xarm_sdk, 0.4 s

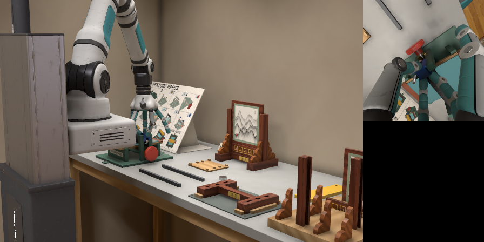R 434 318 118, 0 -5 -100, -7 100 -5, 21, tips 0 -19 146, 89 -29 145, 11 15 146, -11 15 146, -89 -29 145. Base. Camera -514 -1349 494, 55 82 -17, 83 -56 0
arm.set_servo_cartesian([434.5, 317.8, 117.8, -177.3, -0.3, -176.0])
arm.set_gripper_position(114)
arm.move_thumb(0.0, -19.1, 146.2)
arm.move_index(88.6, -28.7, 145.0)
arm.move_middle(10.8, 14.7, 146.2)
arm.move_ring(-11.0, 14.7, 146.0)
arm.move_little(-89.0, -28.8, 145.3)
base.move(0.0, 0.0, 0.0)

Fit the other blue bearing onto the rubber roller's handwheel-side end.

arm.set_servo_cartesian([434.5, 317.6, 118.0, -177.2, -0.3, -176.0])
arm.set_gripper_position(119)
arm.move_thumb(0.0, -20.2, 146.2)
arm.move_index(88.7, -28.8, 145.0)
arm.move_middle(11.3, 15.0, 146.6)
arm.move_ring(-11.7, 15.1, 146.0)
arm.move_little(-88.7, -28.8, 145.5)
